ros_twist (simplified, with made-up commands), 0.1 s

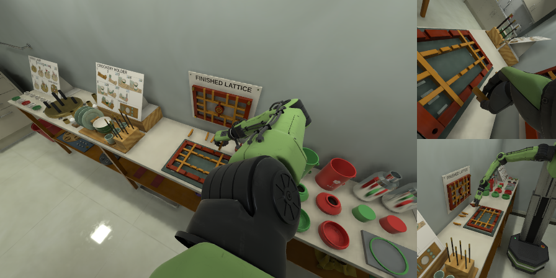R 265 -640 91, 4 -28 -96, 99 15 0, 7, tips 15 36 124, 23 58 125, 6 57 125, -10 37 63. Base. Head -65 48. Camera 84 -72 798, 28 -61 -74, -91 -42 0

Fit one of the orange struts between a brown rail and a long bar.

twist: {linear: {x: 0.072, y: 0.234, z: -0.035}, angular: {x: 0.00, y: 0.00, z: 0.00}}
gripper: {position: 0.000}
thumb: {thumb_x: 0.000, thumb_y: 0.000, thumb_z: 0.000}
index: {index_x: 0.000, index_y: 0.000, index_z: 0.000}
middle: {middle_x: 0.000, middle_y: 0.000, middle_z: 0.000}
ring: {ring_x: 0.000, ring_y: 0.000, ring_z: 0.000}
cmd_vel: {linear: {x: 0.000, y: 0.000}, angular: {z: 0.00}}
head: {pan: 0.00, tilt: 0.00}
